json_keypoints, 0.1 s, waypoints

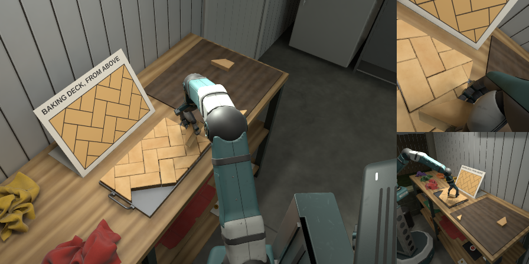R 170 -585 101, -28 31 -91, 44 -80 -41, 48, tips 15 15 125, 21 78 125, 4 78 126. Base. Camera 209 302 1114, -5 -65 -76, -100 4 3
{"arm": {"points": [203.7, -623.0, 210.4, 155.3, -558.1, 115.5, 185.2, -612.3, 87.5], "thumb": [14.7, 14.9, 124.5], "index": [21.3, 77.8, 125.4], "middle": [3.7, 77.9, 125.6]}, "base": [0.0, 0.0, 0.000]}

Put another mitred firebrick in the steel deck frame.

{"arm": {"points": [245.3, -589.2, 202.8, 174.9, -535.8, 117.3, 208.4, -565.2, 88.1], "thumb": [17.7, 34.9, 121.5], "index": [20.3, 65.6, 123.5], "middle": [3.9, 70.8, 124.4]}, "base": [0.2, 0.0, -0.001]}
